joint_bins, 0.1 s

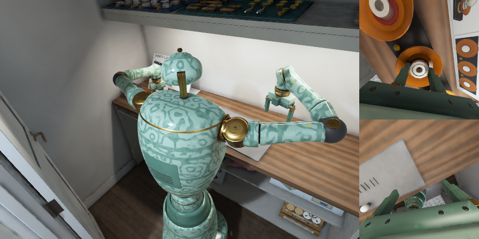R joints 127 74 -97 124 -118 130 -153, 370 -336 1087, -2 0 -100, -39 -92 1, 110. L joints 111 72 -116 85 123 -92 93, 475 503 913, -1 -1 -100, 81 -58 -1, 45. Torso joints 296. Base. Camera -541 -443 1772, 62 48 -63, 54 -83 -10

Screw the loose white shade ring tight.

128 128 128 128 128 128 128 255 123 128 134 127 127 126 86 84 128 128 128 128
